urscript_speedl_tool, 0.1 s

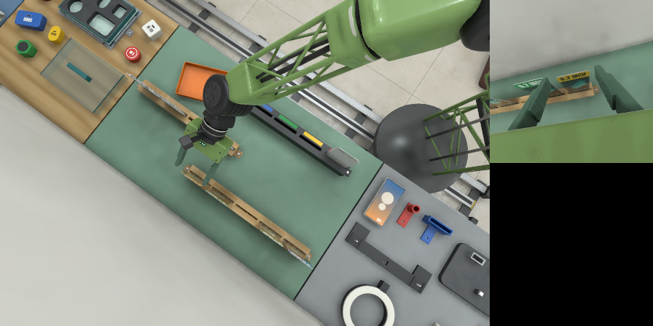R -141 742 77, -44 65 -62, -82 0 58, 79. Base. Camera 1722, 0 99 13, 100 0 0

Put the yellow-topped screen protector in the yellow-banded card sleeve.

speedl(in_tool([-0.011, 0.001, 0.063, 0.00, 0.00, 0.00]), a=5)
rq_move(60)
set_base([0.000, 0.000, 0.00])
